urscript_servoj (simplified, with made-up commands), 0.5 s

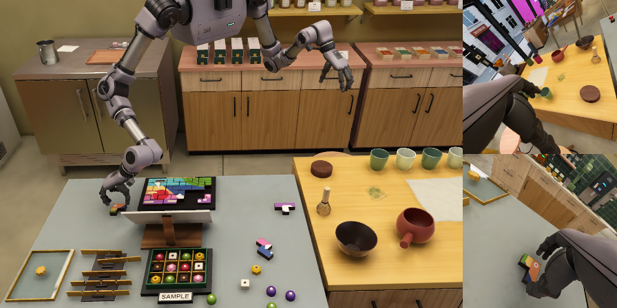R joints -24 36 90 11 -93 140, 173 -583 41, 0 0 -100, -71 -71 0, 55, tips 15 12 125, 24 82 126, 5 82 126, -11 40 66, -27 38 59. L joints -1 22 137 17 -97 16, 419 321 311, 0 0 -100, -100 0 0, 96, tips 15 12 123, 26 -105 124, 5 -106 125, -16 -106 122, -40 -102 103. Torso joints 607. Base. Camera 1216 -929 953, -62 54 -57, 66 75 -1
right: servoj([-0.4175, 0.6227, 1.5640, 0.1861, -1.6300, 2.4361])
right: rq_move(108)
right: set_thumb([0.015, 0.012, 0.125])
right: set_index([0.024, 0.082, 0.126])
right: set_middle([0.005, 0.082, 0.126])
right: set_ring([-0.011, 0.040, 0.066])
right: set_little([-0.027, 0.038, 0.059])
left: servoj([-0.0140, 0.3765, 2.3889, 0.2916, -1.6922, 0.2738])
left: rq_move(0)
left: set_thumb([0.015, 0.012, 0.123])
left: set_index([0.026, -0.105, 0.124])
left: set_middle([0.005, -0.106, 0.125])
left: set_ring([-0.016, -0.106, 0.122])
left: set_little([-0.040, -0.102, 0.103])
set_torso([0.607])
set_base([0.000, 0.000, 0.0000])

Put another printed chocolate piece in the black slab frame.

right: servoj([-0.3927, 0.5972, 1.5198, 0.1567, -1.6095, 2.4159])
right: rq_move(107)
left: servoj([-0.0137, 0.3775, 2.3887, 0.2925, -1.6921, 0.2744])
set_base([0.000, 0.000, -0.0003])
